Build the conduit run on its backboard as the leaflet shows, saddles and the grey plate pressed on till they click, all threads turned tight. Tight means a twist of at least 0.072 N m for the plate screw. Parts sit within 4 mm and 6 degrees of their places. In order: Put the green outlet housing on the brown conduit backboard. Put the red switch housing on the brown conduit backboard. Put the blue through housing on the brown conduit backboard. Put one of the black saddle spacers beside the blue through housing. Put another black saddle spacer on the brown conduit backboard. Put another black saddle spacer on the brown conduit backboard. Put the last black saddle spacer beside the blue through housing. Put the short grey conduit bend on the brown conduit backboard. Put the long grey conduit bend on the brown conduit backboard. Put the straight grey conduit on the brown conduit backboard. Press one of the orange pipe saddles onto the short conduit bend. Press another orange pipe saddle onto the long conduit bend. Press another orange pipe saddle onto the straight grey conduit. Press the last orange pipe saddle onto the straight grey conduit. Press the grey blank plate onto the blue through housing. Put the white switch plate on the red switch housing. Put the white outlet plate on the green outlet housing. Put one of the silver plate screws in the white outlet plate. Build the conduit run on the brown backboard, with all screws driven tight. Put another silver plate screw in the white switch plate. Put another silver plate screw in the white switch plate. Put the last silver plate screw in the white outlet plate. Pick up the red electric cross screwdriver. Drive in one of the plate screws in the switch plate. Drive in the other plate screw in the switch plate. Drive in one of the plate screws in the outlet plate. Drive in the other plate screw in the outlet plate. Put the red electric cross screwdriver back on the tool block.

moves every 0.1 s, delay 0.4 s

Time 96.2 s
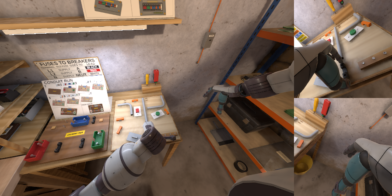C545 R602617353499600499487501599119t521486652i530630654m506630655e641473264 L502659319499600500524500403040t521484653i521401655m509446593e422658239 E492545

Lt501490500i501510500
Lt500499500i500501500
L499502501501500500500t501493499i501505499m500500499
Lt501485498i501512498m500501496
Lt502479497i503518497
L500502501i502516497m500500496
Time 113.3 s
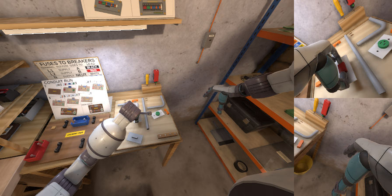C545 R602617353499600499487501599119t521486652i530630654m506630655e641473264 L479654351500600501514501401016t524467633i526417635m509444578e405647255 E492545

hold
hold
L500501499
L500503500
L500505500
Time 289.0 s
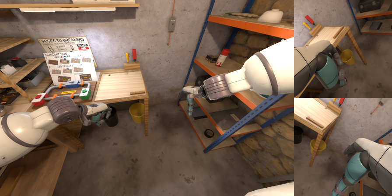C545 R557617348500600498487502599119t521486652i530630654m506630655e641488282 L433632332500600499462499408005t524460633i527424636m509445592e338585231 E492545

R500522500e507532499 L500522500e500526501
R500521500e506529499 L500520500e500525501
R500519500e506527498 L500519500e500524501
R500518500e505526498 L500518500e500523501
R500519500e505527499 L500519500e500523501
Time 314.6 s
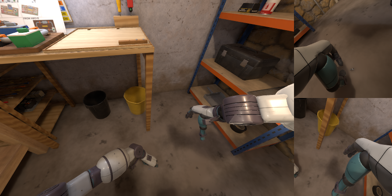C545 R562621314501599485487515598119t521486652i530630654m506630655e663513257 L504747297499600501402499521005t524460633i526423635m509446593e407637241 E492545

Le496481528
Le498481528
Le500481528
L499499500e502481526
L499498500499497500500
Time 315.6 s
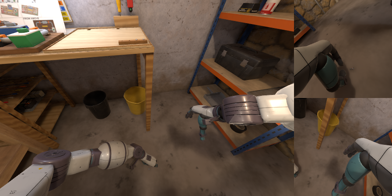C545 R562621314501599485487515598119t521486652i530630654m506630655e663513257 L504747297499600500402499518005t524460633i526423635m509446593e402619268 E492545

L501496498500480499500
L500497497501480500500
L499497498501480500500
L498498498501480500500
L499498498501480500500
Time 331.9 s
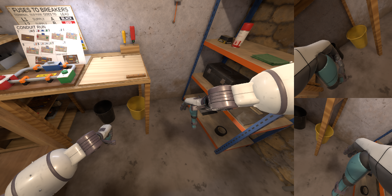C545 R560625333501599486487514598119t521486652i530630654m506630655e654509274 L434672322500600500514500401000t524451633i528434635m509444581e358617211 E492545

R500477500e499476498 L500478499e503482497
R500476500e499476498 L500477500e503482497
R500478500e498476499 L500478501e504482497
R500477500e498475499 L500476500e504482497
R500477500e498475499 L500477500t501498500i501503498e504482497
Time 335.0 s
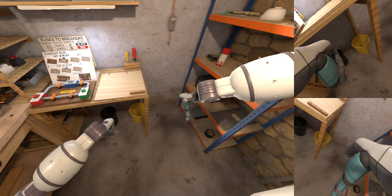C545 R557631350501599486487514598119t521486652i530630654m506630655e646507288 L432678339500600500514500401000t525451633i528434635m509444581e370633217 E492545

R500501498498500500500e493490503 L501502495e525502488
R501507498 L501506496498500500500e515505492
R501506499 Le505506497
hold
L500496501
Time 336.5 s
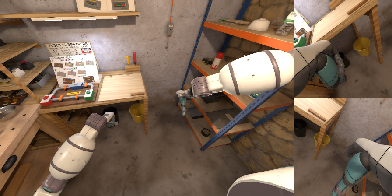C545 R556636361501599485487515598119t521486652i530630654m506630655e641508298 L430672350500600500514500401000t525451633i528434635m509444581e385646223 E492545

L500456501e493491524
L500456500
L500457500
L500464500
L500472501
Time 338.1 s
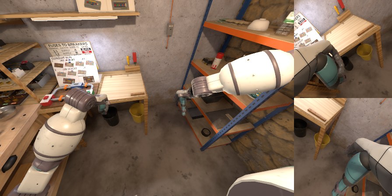C545 R556635361501599485487515598119t521486652i530630654m506630655e641508298 L430629350500600500514500401000t525451633i528434635m509444581e380638244 E492545

B545518499
B552520499
B558523499
B562525500
B566526500
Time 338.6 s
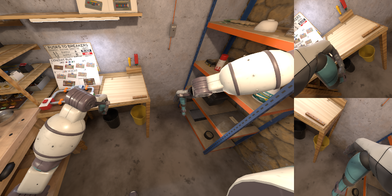C545 R556635361501599486487514598119t521486652i530630654m506630655e642508296 L430629350500600500514500401000t525451633i528434635m509444581e381638242 E492545

B569527500
B570527499
B570527499
B569527499
B568527500
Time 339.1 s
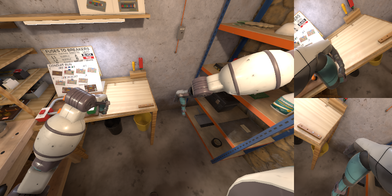C545 R556635361501599485487515598119t521486652i530630654m506630655e643508295 L430629350500600500514500401000t525451633i528434635m509444581e382638241 E492545

B565526500
B561524500
B555522499
B549519500
B543516500
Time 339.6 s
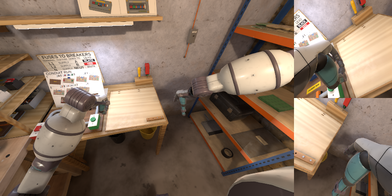C545 R556635361501599485487515598119t521486652i530630654m506630655e643508295 L430629350500600500514500401000t525451633i528434635m509444581e382638241 E492545

B535513500
B527511499
B519508500
B510504500
hold
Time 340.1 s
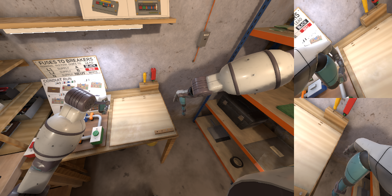C545 R556635361501599485487515598119t521486652i530630654m506630655e642508296 L430630349500600500514500401000t525451633i528434635m509444581e382638242 E492545

hold
hold
hold
hold
hold
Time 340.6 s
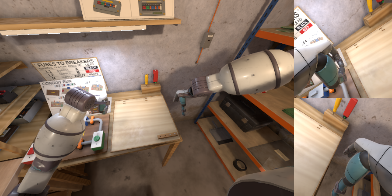C545 R556635361501599485487515598119t521486652i530630654m506630655e641508298 L430630349500600500514500401000t525451633i528434635m509444581e381638244 E492545

hold
hold
hold
hold
hold
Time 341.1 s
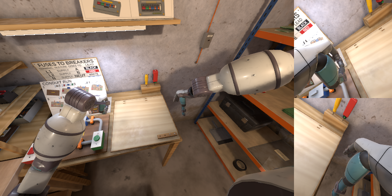C545 R556635361501599485487515598119t521486652i530630654m506630655e641508298 L430630349500600500514500401000t525451633i528434635m509444581e381638244 E492545

hold
hold
hold
hold
hold
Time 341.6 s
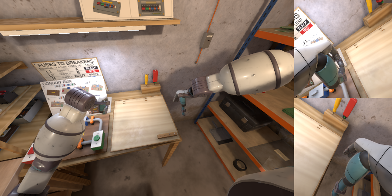C545 R556635361501599485487515598119t521486652i530630654m506630655e641508298 L430629350500600500514500401000t525451633i528434635m509444581e380638244 E492545

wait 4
R509497498501500500500 L503495501
R519493496502500500500 L507493503500499500500
R533487494503500501500 L515502505500496500500
R541485493503500501500 L521517506500494500500
R542485492503500500500 L522525506500494500500
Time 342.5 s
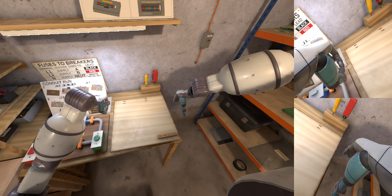C545 R556635361501599485487515598119t521486652i530630654m506630655e641508298 L430629350500600500514500401000t525451633i528434635m509444581e380638244 E492545

R538486493503499500500 L519525505500494501500
R532488494503499500500 L514523505500495501500
R524492496502500500500e521528462 L510518504500496500500
R518494497e516529469 L507512503501497500500
R515495498501500500500e512524474 L507510502
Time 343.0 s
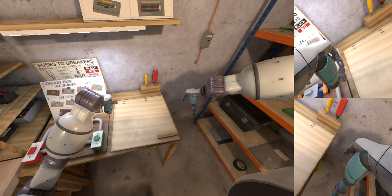C545 R571630359500600490487510599119t521486652i530630654m506630655e654512279 L437633352500600500521500402000t525451633i528434635m509444581e386642247 E492545

R514496498e508515479 L506512502500498501500
R513493498e504500484 L506509503500497500500
R515494497501500499500e500482489 L506511502500497500500
R523493495502500499500e495457488 L509520502500496500500
R532488494503500500500e490441484 L512527504500495500500
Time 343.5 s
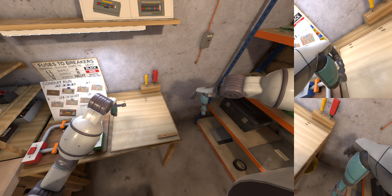C545 R584625356500600494486506599119t521486652i530630654m506630655e665526259 L443642353500600500527500404000t525451633i528434635m509444581e393645246 E492545

R534487494503500500500e492451480 L513532505500494500500
R527489495e496470481 L512531504501494501500
R516495496501500500500e498486489 L509527502501495501500
L505521501
R501500500500500500500 L501511502
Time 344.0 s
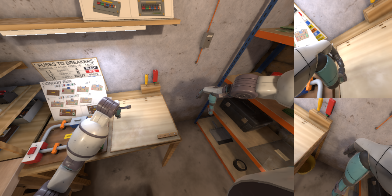C545 R594621354500600497485503599119t521486652i530630654m506630655e665513252 L447650355500600500533500406000t525451633i528434635m509444581e398648245 E492545

hold
hold
hold
hold
hold
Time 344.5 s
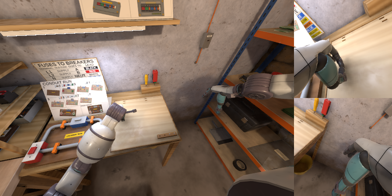C545 R601619353500600500486500599119t521486652i530630654m506630655e663505247 L450662357499600500539501408000t525451633i528434635m509444581e402651242 E492545

L500502500
L500504500
L500505499500499499500
L500504499
L500504500
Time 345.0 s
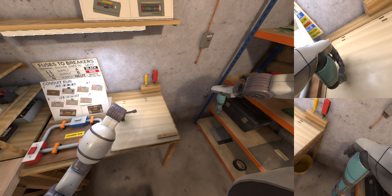C545 R601619354500600500486500599119t521486652i530630654m506630655e663505247 L450663357499600501539501408000t525451633i528434635m509444581e402651242 E492545

L500505500
L500506500
L500506500
L500505501
L500500500
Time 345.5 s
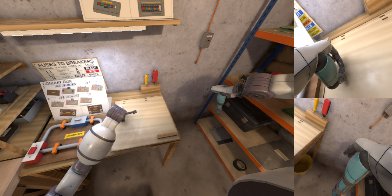C545 R601619354500600500486500599119t521486652i530630654m506630655e663505247 L450665357500600501540500408000t525451633i528434635m509444581e403652241 E492545

hold
hold
hold
hold
hold
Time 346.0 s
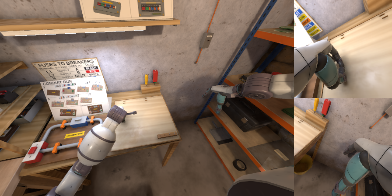C545 R601619354500600500486500599119t521486652i530630654m506630655e663505247 L450666357500600501540501408000t525451633i528434634m509444581e403652240 E492545

Li500502499
Lt500499500i500501500
Lt500501500i500499500
hold
Lt500502500i500498500
Lt500502500i500498500
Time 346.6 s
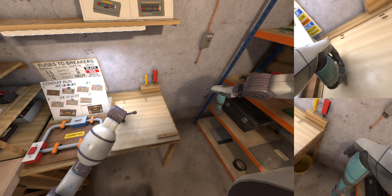C545 R601619354500600500486500599119t521486652i530630654m506630655e663505247 L450666357500600501540501408000t525451633i528434635m509444581e403652240 E492545

Lt500504500i499495500
Lt500507500i499490500m500501504
Li499491500m500500507
Li499495501m500501509
Li499499501m500500507
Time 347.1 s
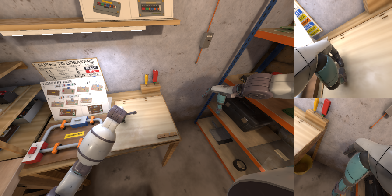C545 R601619353500600500486500599119t521486652i530630654m506630655e663505247 L450666357500600501540501408000t525453633i528432634m509444581e403652240 E492545

hold
L499498500t500501500m500500502
L499490500500500499500
L499483500501500497500m500500501
L498483500503500492500
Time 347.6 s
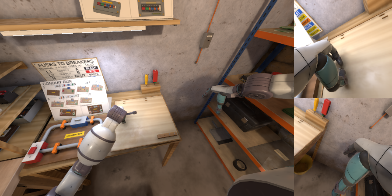C545 R601619354500600500486500599119t521486652i530630654m506630655e663505247 L450666357500600501540501408004t524460633i527423635m509446591e403652240 E492545

L497487498505500487500
L494489497507500484500
L492490496508500482500
L489494495508500482500
L487498495508500482500e489500461
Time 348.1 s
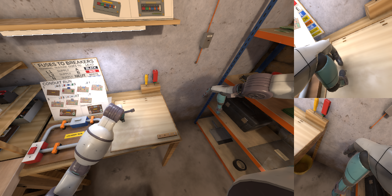C545 R601619353500600500486500599119t521486652i530630654m506630655e663505247 L450660357507600503540500408005t524460633i526423635m509446592e403652240 E492545

L487503495508500482500e490500460
L489507496508500483500e494500462
L493510496506499487500e499501470
L496508498504499491500
hold
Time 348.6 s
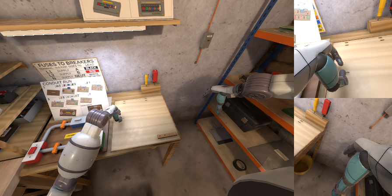C545 R601619354499600500486500599119t521486652i530630654m506630655e663505247 L447657355536592516540500408005t524460633i526423635m509446592e399653225 E492545

L500503500
L500500501501500500500
hold
hold
L502502502500503500500
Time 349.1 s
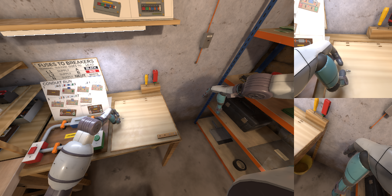C545 R601619354500600500486500599119t521486652i530630654m506630655e663505247 L445659354551583522540500408005t524460633i526423635m509446593e397653213 E492545

L505504504500506500500
L508506506500510500500
L509507506500512500500
L507507506500512500500
L504507504500509500500
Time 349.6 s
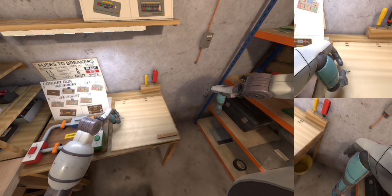C545 R601619354500600500486500599119t521486652i530630654m506630655e663505247 L445660355552583521538500407005t524460633i526423635m509446593e397653213 E492545

L502510501500505500500
L500512500
L500509500
hold
Lt499500501
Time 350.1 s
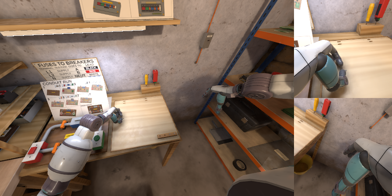C545 R601619354500600500486500599119t521486652i530630654m506630655e663505247 L449664357554583512521500402005t524460633i526423635m509446593e390649218 E492545

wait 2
Lt499497501i500503500
Lt499496500i500505500
Lt499496500
Lt499496500i500505500
Li500505500
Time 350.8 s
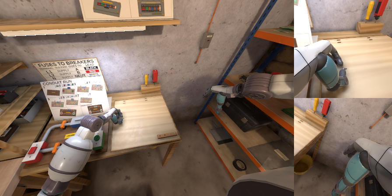C545 R601619354500600500486500599119t521486652i530630654m506630655e663505247 L449666357554583512520500402005t525460633i526423635m509446593e390649218 E492545

Lt499496500i500505500
Lt499496500i500505500
Lt499495500i500504500
Lt499499500i500501500
Lt499498498i500502498
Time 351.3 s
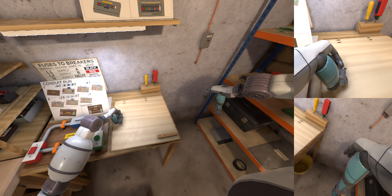C545 R601619354500600500486500599119t521486652i530630654m506630655e663505247 L449666357554583512520500402000t525458633i527431636m509446593e390649218 E492545

Lt500497498i501503498m500500496
Li501503498
L500501501t500495499i501504498m500500496
L500499501m500500496
L500496501m500500496
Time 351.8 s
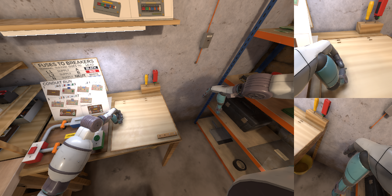C545 R601619354500600500486500599119t521486652i530630654m506630655e663505247 L449666357554583512520500402000t525457633i528434636m509446592e390649218 E492545

L500493501t500495498m500500496
L500490500t500497498i500503498m500500496
L500490500t500498499i500502499
L500492500m500500499
Lm500500502
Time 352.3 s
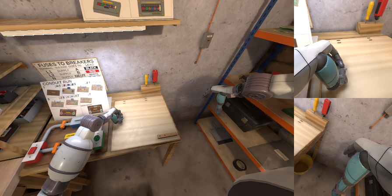C545 R601619354500600500486500599119t521486652i530630654m506630655e663505247 L449665357554583512520500402000t525456634i528434636m509445585e390649218 E492545

hold
hold
L501491499500501500500
L504483499500502500500
L512480497500505502500
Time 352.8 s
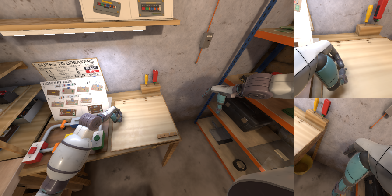C545 R601619354500600500486500599119t521486652i530630654m506630655e663505247 L449661357554583512520501402000t524456633i528434636m509445583e389649219 E492545

L522485495499509504500
L526488494499512505500
L526493495499513506500
L525496495499514506500t501497499i501503499
L525497495500514506500i501503498m500500499
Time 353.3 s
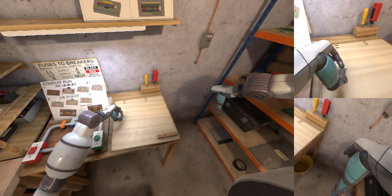C545 R601619354500600500486500599119t521486652i530630654m506630655e663505247 L452656356553584509516501401000t524456633i528434636m509445584e388648222 E492545

L525498494500514506500t501496498i501504498m500500498
L525499493500514506500i500503498
L526498494501514506500t500497498
L526499494501514505500t500497499i500502499
L526499494501513505500t500498499m500500501
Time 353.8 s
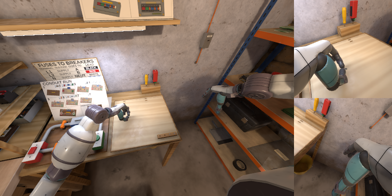C545 R601619354500600500486500599119t521486652i530630654m506630655e663505247 L465653353545589498493501400000t525456634i528434636m509445584e386645232 E492545

L525500494501513506500m500500502
L525500494502514506500
L525500494502514505500
L526500494502514505500
L526500493502513505500
